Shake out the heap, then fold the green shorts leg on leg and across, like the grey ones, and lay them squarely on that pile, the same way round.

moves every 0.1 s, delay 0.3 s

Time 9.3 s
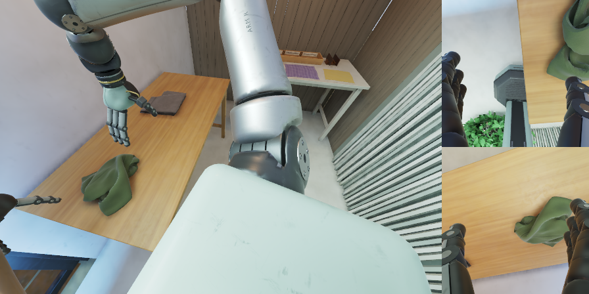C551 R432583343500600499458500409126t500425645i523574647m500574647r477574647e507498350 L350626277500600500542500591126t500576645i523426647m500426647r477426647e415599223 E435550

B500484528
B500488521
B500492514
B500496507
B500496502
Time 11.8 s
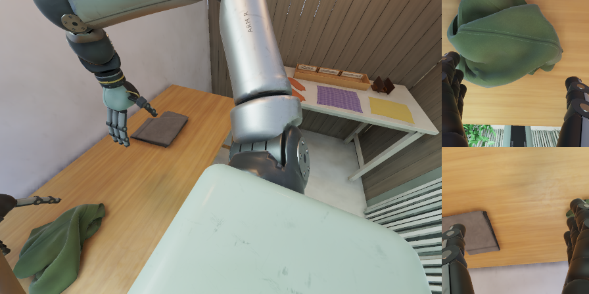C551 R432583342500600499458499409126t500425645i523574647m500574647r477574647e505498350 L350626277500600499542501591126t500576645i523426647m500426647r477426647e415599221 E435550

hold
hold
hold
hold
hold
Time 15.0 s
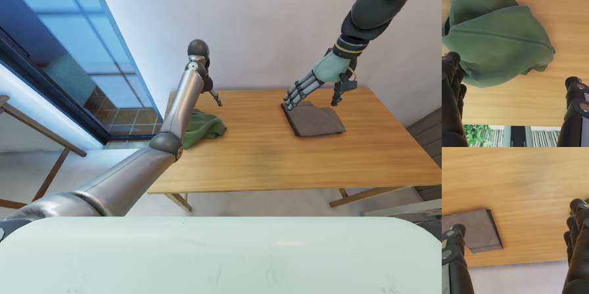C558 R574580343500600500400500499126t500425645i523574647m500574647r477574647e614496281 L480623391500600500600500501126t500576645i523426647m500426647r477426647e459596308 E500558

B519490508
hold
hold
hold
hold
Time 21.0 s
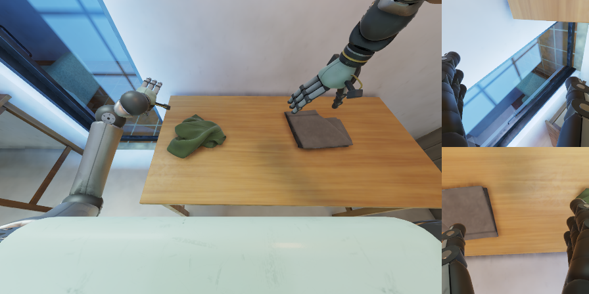C558 R580586345494600505400495493126t500425645i523574647m500574647r477574647e619498277 L420611384477557579461569439126t500576645i523426647m500426647r477426647e398616268 E500558

R514527500509493506500e523521481
R511529500511493507500e523524479
R508531499512494508500e523528477
R504532498512494508500e522531477
R499532498513495509500e520535478
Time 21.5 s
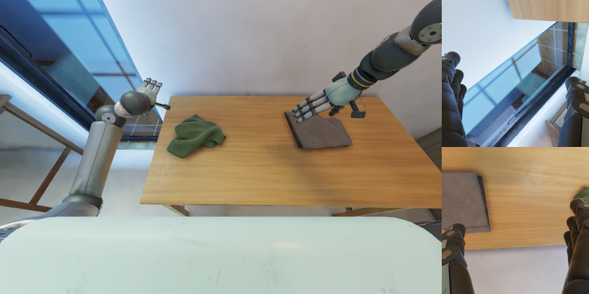C558 R588599346482597518403486479126t500425645i523574647m500574647r477574647e630508269 L420611384477557579461569439126t500576645i523426647m500426647r477426647e398616268 E500558

R494532499514497510500e519539477
R490530500515500510500e517542476
R487528501516503510500e513546477
R484526503515506511500e510549478
R483523505514509511500e506553481
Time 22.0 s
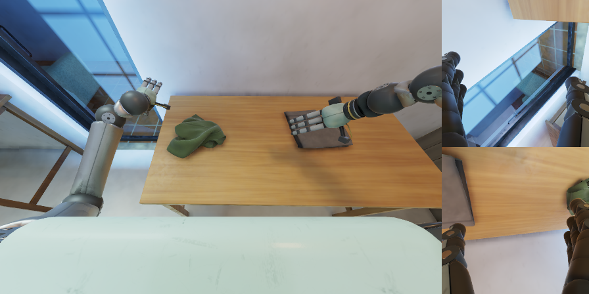C558 R587616347464585538409476467126t500425645i523574647m500574647r477574647e642526256 L420611385477557579461569439126t500576645i523426647m500426647r477426647e398617268 E500558

R484522507513512511500e502554480 L499501499
R483521507511514512500e498555482
R480520507509516513500e493556486
R478519506507517513500e488557488
R475519504505517513500e484556490
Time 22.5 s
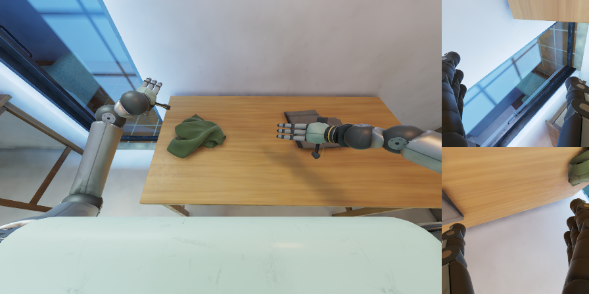C558 R578628350457564564410465474126t500425645i523574647m500574647r477574647e647554244 L420611385477557579461569439126t500576645i523426647m500426647r477426647e398616268 E500558

R472518502503517513500e480554493
R468517500501517513500e476552496
R465516497499516512500e473549498
R461514495498514512500e470547500
R457513493496513513500e467545502
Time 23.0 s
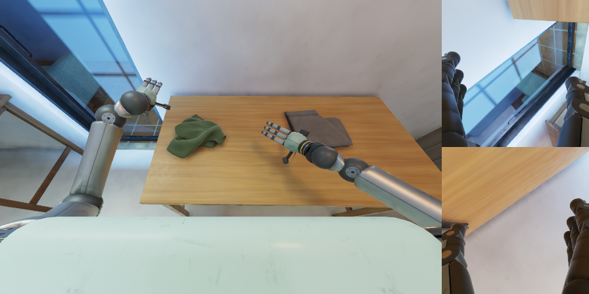C558 R565637354466548581417444498126t500425645i523574647m500574647r477574647e640584238 L420611385477557579461569439126t500576645i523426647m500426647r477426647e398616268 E500558

R456511491494511513500e466540504
R453508488493510512500e464536506
R452506487492508512500e463533508
R452504485492506512500e464529508
R451502484491505511500e464525509
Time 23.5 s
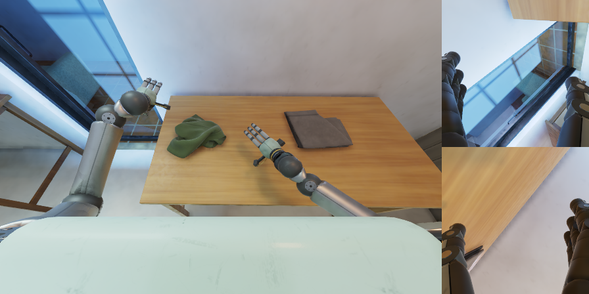C558 R543644351476548584435428523126t500425645i523574647m500574647r477574647e623609238 L420611385477557579461569439126t500576645i523426647m500426647r477426647e398616268 E500558

R452499482491503510500e464521510
R454497482491502509500e466518509
R458496482492501509500e469516509
R460494482492500508500e471513509
R465494483493499507500e473510508
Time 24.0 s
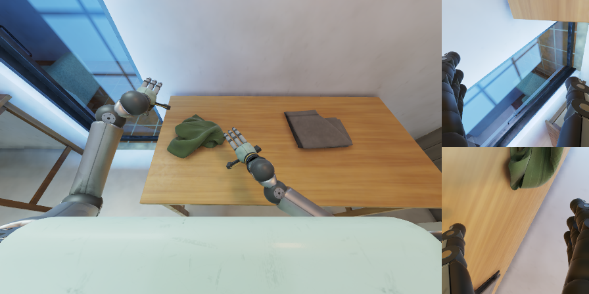C558 R517645342473557578453422541126t500425645i523574647m500574647r477574647e603624242 L420611385477557579461569439126t500576645i523426647m500426647r477426647e398616268 E500558

R468493484494499506500e476508507
R473494485495499505500e479506506
R478494487496499504500e483505505
R483495489496498503500e487504504
R488497492497499503500
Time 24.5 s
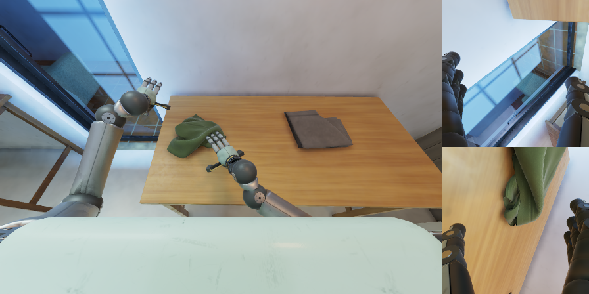C558 R497641333464563569464422552126t500425645i523574647m500574647r477574647e588631245 L420611385477557579461569439126t500576645i523426647m500426647r477426647e398616268 E500558

R493498495
hold
hold
R501501499
hold
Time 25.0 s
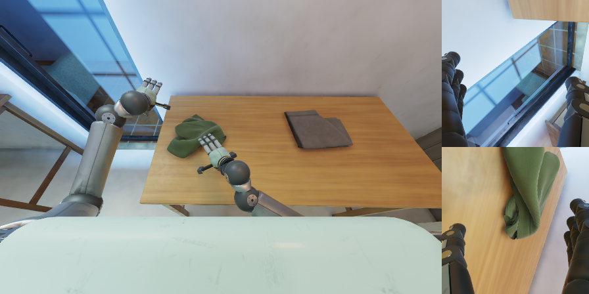C558 R489639329460564565466423555126t500425645i523574647m500574647r477574647e582633247 L420611385477557579461569439126t500576645i523426647m500426647r477426647e398616268 E500558

Re496502495
Re490504489
Re485505485
R501500501499500500500t500502500i500498500m500498500r500498500e484504489
R504497511496500498500t500505500i500495500m500495500r500495500e485502508
R507494521492501496500t500508500i500492500m500492500r500492500e481501524
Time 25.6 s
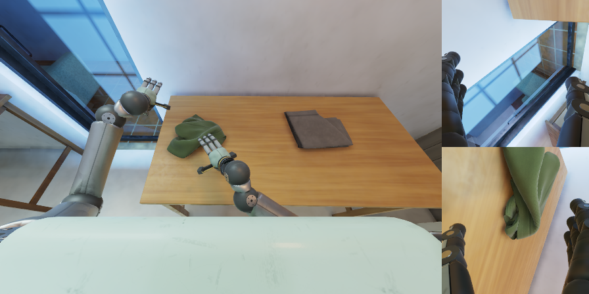C558 R489639329460564565466423555126t500425645i523574647m500574647r477574647e580633245 L420611385477557579461569439126t500576645i523426647m500426647r477426647e398616268 E500558

R508492526491502495500t500510500i500490500m500490500r500490500e475500529
R507494524491502495500t500510500i500489500m500489500r500489500e474498529
R506494522491502495500t500508500i500489500m500489500r500489500e477496531
R506495522490502495500t500507499i500489499m500489499r500489499
R506496521490502495500t500506500i500489500m500489500r500489500
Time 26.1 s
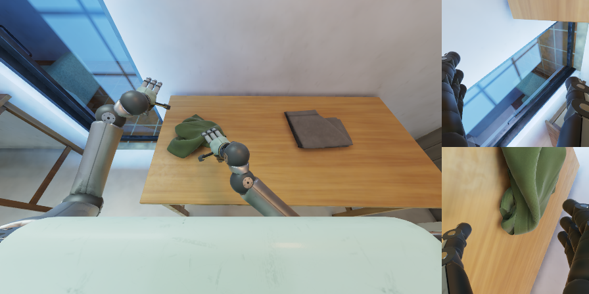C558 R492636338465573558463432563112t500434646i523563647m500563647r477563647e570635249 L420611385477557579461569439126t500576645i523426647m500426647r477426647e398617268 E500558

R505497520491501495500t500506500i500489500m500489500r500489500
R504497520491501495500t500507499i500489500m500489500r500489500
R504498519491502495500t500509500i500495500m500495500r500495500
R503498517491502495500t500510500i500495500m500495500r500495500
R503499516491502495500t500510500i500497500m500497500r500497500
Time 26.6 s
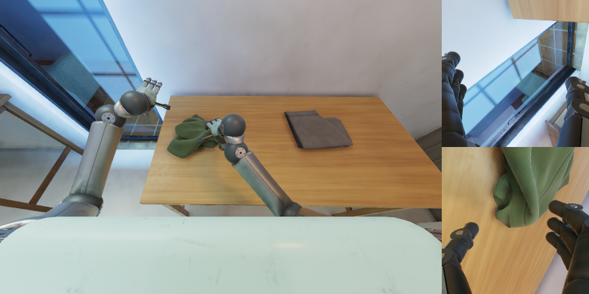C558 R494634349474586545459449575086t500443646i523547647m500547647r477547647e559632264 L420611384477557579462569439126t500576645i523426647m500426647r477426647e398616268 E500558

R502499515491502495500t500502500i500499500m500499500r500499500
R502499515491501495500t500506500i500495500m500495500r500495500
R501500514493501496500t500499500i500499500m500499500r500499500
R500502513495501497500t500503500i500499500m500499500r500499500
R501506511t500500499
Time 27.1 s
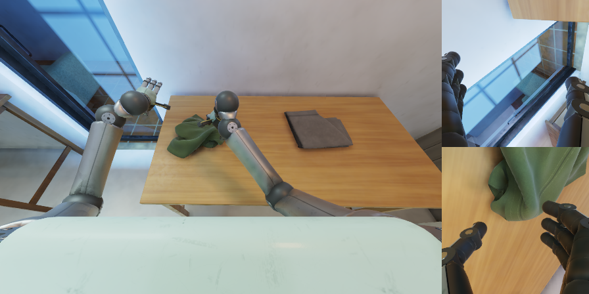C558 R495633359485594529457467584070t500453645i523541647m500541647r477541647e551625279 L420611384477557579462569439126t500576645i523426647m500426647r477426647e398616268 E500558

R500510510499500500500t500510499i500495499m500495499r500495499
R500515509t500501500i500501500m500501500r500501500
R499519509t500502500i500501500m500501500r500501500
R498523508
R498525508
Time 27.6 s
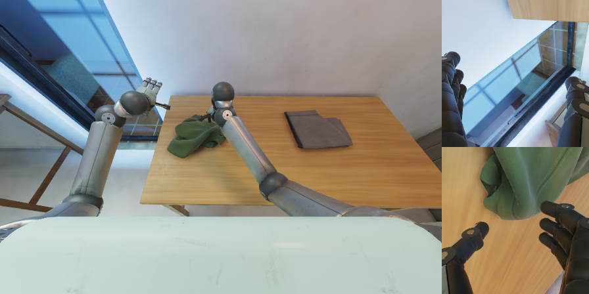C558 R495637366489597522457475587062t500458645i523538646m500538646r477538646e546620285 L421611384477557579462569439126t500576645i523426647m500426647r477426647e398617268 E500558

R498526506
R498524505
R499515502
hold
hold
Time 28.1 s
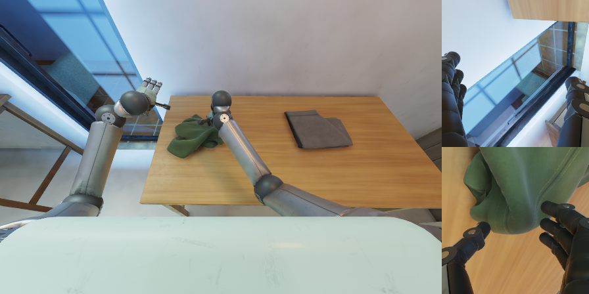C558 R494648370489597522457475587063t500458645i523539647m500539647r477539647e541620283 L421611384477557579462569439126t500576645i523426647m500426647r477426647e399617268 E500558

hold
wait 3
R502501499
hold
hold
hold
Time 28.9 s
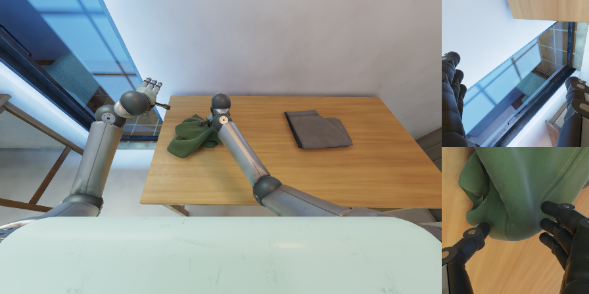C558 R493651371489597523457474586063t500458645i523539647m500539647r477539647e541621282 L421611384477557579462569439126t500576645i523426647m500426647r477426647e399617268 E500558

Rt500504500i500496500m500496500r500496500
R500502499t500505500i500495500m500495500r500495500
Rt500505500i500495500m500495500r500495500
Rt500505500i500495500m500495500r500495500
Rt500505500i500495500m500495500r500495500
Rt500505500i500495500m500495500r500495500
Rt500505500i500495500m500495500r500495500
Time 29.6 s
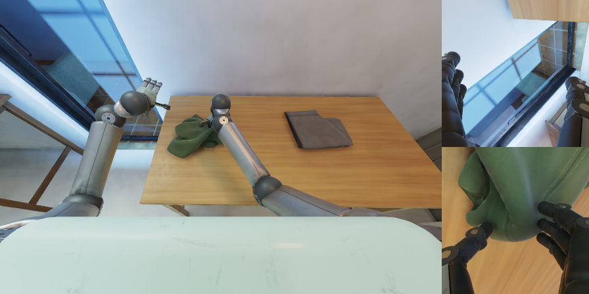C558 R493652371489597523457474586055t500462645i523535647m500535647r477535647e540621282 L421611384477557579462569439126t500576645i523426647m500426647r477426647e399616268 E500558

Rt500505500i500495500m500495500r500495500
Rt500505500i500495500m500495500r500495500
Rt500505500i500495500m500495500r500495500
Rt500505500i500495500m500495500r500495500
Rt500506500i500495500m500495500r500495500
